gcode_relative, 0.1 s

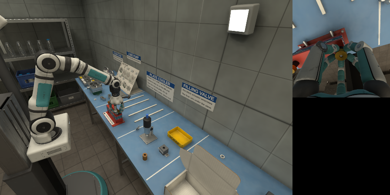R 524 95 116, 0 0 -100, -91 -42 0, 29, tips 0 -22 146, 22 -7 146, 13 18 146, -14 18 146, -22 -6 146. Base. Camera 323 -829 786, 38 77 -51, 90 -44 0

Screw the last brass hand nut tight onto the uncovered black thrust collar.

G91 G1 X0.0 Y0.0 Z0.0 A0.0 B0.0 C0.0 S32.9
M100 (thumb) 0.0 -3.7 0.1
M100 (index) 3.8 -1.0 0.1
M100 (middle) 3.0 3.2 0.4
M100 (ring) -2.8 4.0 0.5
M100 (little) -3.2 -1.1 0.1
